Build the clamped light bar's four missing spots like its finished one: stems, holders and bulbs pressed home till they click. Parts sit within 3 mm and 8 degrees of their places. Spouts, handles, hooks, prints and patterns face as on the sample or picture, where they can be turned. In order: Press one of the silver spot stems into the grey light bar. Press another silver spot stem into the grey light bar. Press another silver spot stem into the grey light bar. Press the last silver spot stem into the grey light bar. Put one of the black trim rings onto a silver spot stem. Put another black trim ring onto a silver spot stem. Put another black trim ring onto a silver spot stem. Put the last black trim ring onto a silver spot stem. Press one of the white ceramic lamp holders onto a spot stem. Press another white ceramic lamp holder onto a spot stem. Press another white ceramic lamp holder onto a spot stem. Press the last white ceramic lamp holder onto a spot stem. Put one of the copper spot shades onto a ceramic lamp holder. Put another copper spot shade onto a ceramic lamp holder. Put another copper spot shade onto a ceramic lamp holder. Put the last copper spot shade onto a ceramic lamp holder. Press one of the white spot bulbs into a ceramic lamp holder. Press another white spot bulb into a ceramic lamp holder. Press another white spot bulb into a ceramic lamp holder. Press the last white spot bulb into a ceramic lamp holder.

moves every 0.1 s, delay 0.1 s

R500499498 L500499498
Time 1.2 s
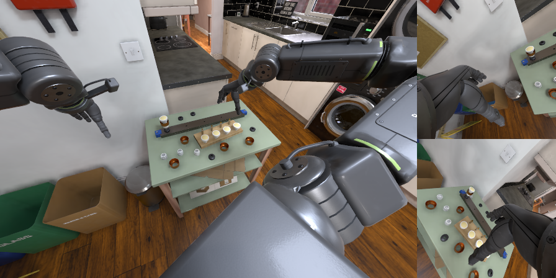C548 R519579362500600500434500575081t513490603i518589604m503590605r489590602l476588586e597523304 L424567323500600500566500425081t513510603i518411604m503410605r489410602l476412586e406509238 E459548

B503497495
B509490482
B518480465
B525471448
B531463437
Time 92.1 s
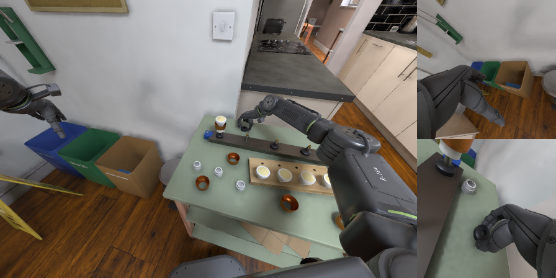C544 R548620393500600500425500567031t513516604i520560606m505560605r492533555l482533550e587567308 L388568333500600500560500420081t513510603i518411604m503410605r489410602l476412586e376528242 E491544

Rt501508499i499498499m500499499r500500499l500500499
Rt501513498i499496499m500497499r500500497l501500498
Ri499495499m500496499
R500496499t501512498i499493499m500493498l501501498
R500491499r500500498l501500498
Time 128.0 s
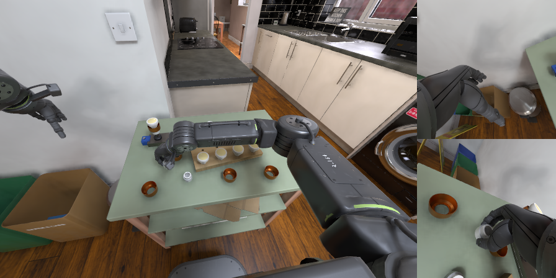C544 R462610330500600501411500545025t513520604i521557605m505558605r492534550l482534545e559564317 L388568333500600500560500420081t513510603i518411604m503410605r489410602l476412586e376528243 E491544

R555477542r500501498l500501499
R557481544
R558485544
R558489545
R558492545e528496489
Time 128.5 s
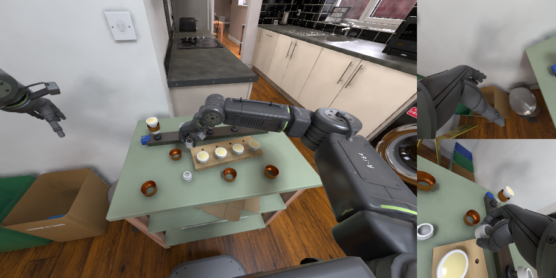C544 R484599347500600500411500545024t513520604i521557605m505558605r492535547l482535543e576558314 L388567333500600500560500420081t513510603i518411604m503410605r489410602l476412586e376528242 E491544

R558493545r500501500l500500499
R559495545500500500500
R559496544
R559498545
R559501544
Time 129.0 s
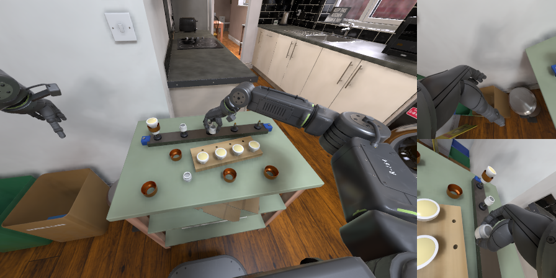C544 R507598366500600500411500545024t513520604i521557605m505558605r492535547l482535543e586558310 L388568333500600500560500420081t513510603i518411604m503410605r489410602l476412586e376528242 E491544

R555503542
R549505537
R539507530
R529509522
R518508514
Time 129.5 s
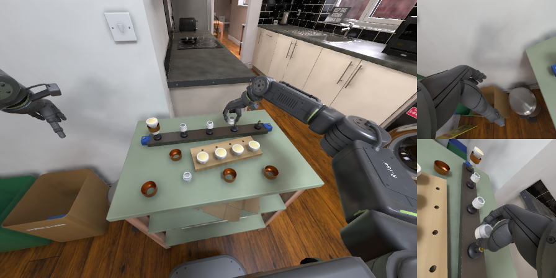C544 R528599382499600500410500545024t513520604i521557605m505558605r492535547l481535542e586560309 L388567333500600500560500420081t513510603i518411604m503410605r489410602l476412586e376528242 E491544

R510505506
hold
hold
hold
hold
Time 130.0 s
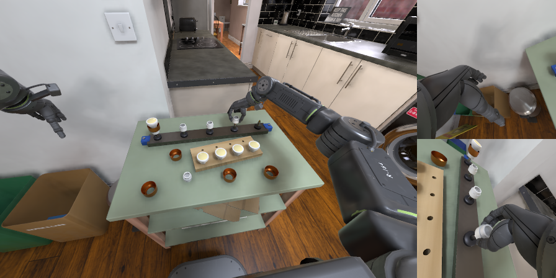C544 R533601386500600500411500545024t513520604i521557605m505558605r492535547l481535542e585561310 L388567333500600500560500420081t513510603i518411604m503410605r489410602l476412586e376528242 E491544

hold
R500499499
hold
R499499499
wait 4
R501500498501499501500
R501502497502500502500
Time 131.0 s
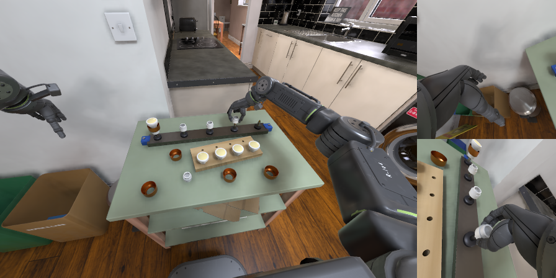C544 R533601386500600500411500545024t513520604i521557605m505558605r492535547l481535542e585561310 L388567333500600500560500420081t513510603i518411604m503410605r489410602l476412586e376528242 E491544

R502504497e505501497
R501506497501500502500
R501506498
R500506499
R500506499
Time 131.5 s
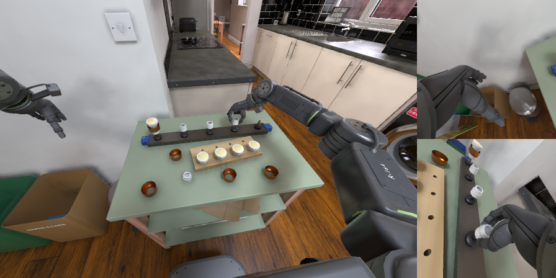C544 R533603385498600502410497544024t513520604i521557605m505558605r492535547l481535542e587562309 L388568333500600500560500420081t513510603i518411604m503410605r489410602l476412586e376528242 E491544

R500507499
R500508499
R501510500
R500511500
R500512499
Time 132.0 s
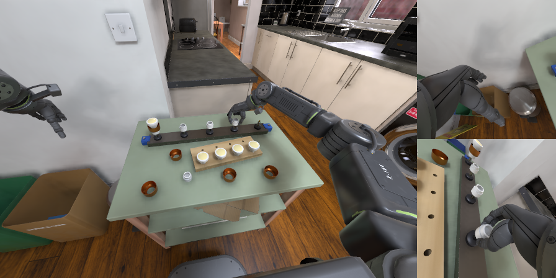C544 R533604386497600502410497544024t513520604i521556605m505557604r492535547l481535542e587563309 L388568334500600500560500420081t513510603i518411604m503410605r489410602l476412586e376528243 E491544

Rt503529489i497485495m500487496r499501499
R501508499
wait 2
R501504500t502521494i498489497m500491497
R501500500t500506499i500497499m500497499
R501499500t500499500i500501500m500501500
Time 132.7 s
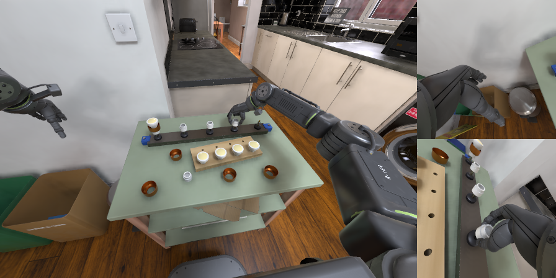C544 R533606386497600502410497544024t513520604i520556605m505557604r491536547l481535542e586564310 L388568334500600500560500420081t513510603i518411604m503410605r489410602l476412586e376528243 E491544

Rt500499500i500501500m500501500
Rt500499500i500502500m500502500
Rt500499500i500502500m500502500
R500499498t500494500i500506500m500506500r500500501l500500501
Rt500492500i499510500m500508501r500499503l500499503
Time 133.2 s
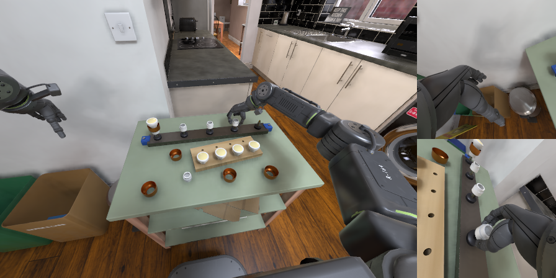C544 R533605385497600502410497544031t513516604i520560605m505560604r491536547l481535542e586563309 L388567333500600500560500420081t513510603i518411604m503410605r489410602l476412586e376528242 E491544

Rt500495500i499507500m500506501r501497504l501498505
Rr500499504l501499503
R501495499m500501500l501498503
R501487499r500500502l501499502
R496479494
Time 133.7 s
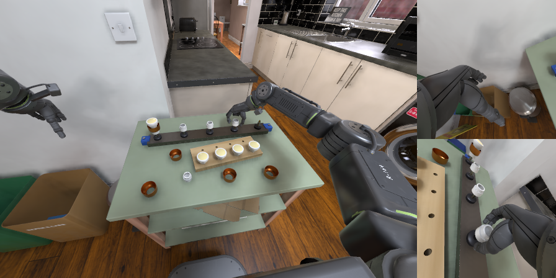C544 R533605385498600502410497544044t513510604i519568605m505567605r491535552l482533547e587563309 L388568333500600500560500420081t513510603i518411604m503410605r489410602l476412586e376528242 E491544

R488475484r500500502l500500501
R477477471500501500500r500500502l500500501
R467483457500502499500l500500501e516488492
R460489449r500500502
R456494444499502500500
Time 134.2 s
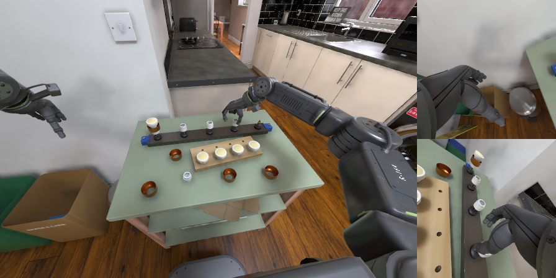C544 R525596376498600502411498545044t513510604i519568605m505568605r492534554l482532549e590560307 L388567333500600500560500420081t513510603i518411604m503410605r489410602l476412586e376528242 E491544

R455498442499502500500
R454501441499502500500l500500501
R454503441499502500500
R454504442499502500500
R455507442
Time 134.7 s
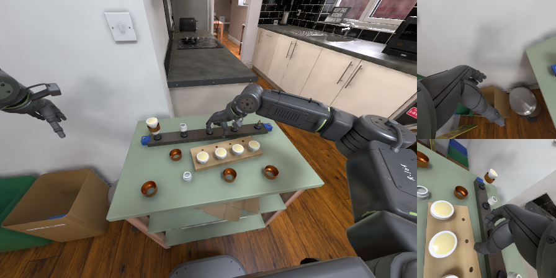C544 R507596353499600502412499548044t513510604i519568605m505568605r492534556l482532550e593557306 L388567333500600500560500420081t513510603i518411604m503410605r489410602l476412586e376528243 E491544

R455509443499502500500e479501512
R456513443e476503513
R456517444499502500500
R460521449
R466525456499501500500
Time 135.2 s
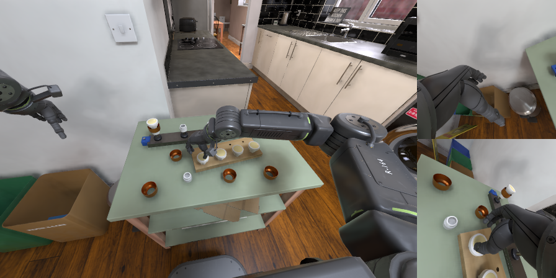C544 R488602331500600501414500551044t513510604i519568605m505568605r492534556l482532550e585559310 L388568333500600500560500420081t513510603i518411604m503410605r489410602l476412586e376528243 E491544

R476526468499501500500
R485525478
R493519488
R497511494
hold
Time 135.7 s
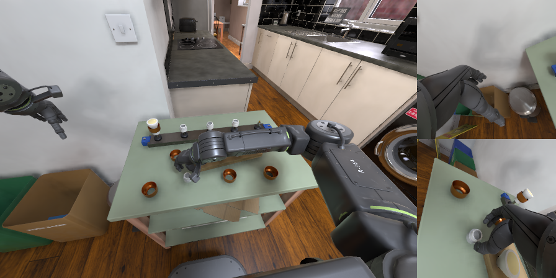C544 R480612320500600500414500552044t513510604i519568605m505568605r492534556l482532550e576566313 L388569333500600500560500420081t513510603i518411604m503410605r489410602l476412586e376528243 E491544

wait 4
R502500500
hold
R502500500
hold
hold
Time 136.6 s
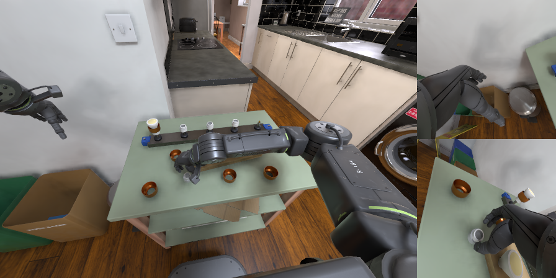C544 R480613320500600500414500551044t513510604i519568605m505568605r492534556l482532550e575567313 L388569333500600500560500420081t513510603i518411604m503410605r489410602l476412586e376528243 E491544

R501509499t500503500i500499500m500499500
R501519499t500511499i500495500m500495499r500500498l501501499
R502524499t500504500i500498500m500498500r500499500l500501500e500512498
R501521500t500499500e500510499
R501513500r500500501e500507499
R501506499m500501500e500502500
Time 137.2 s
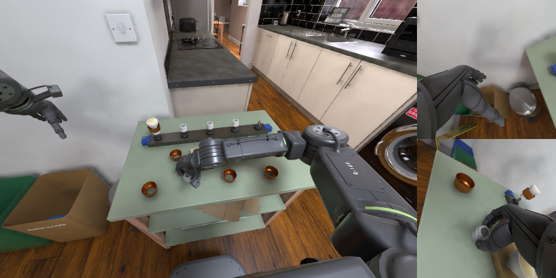C544 R480619320500600500414500551037t513516604i519565605m505565605r492533555l482533550e575569313 L388568333500600500560500420081t513510603i518411604m503410605r489410602l476412586e376528243 E491544

hold
hold
hold
hold
Rt500505500i500495500m500495500
hold
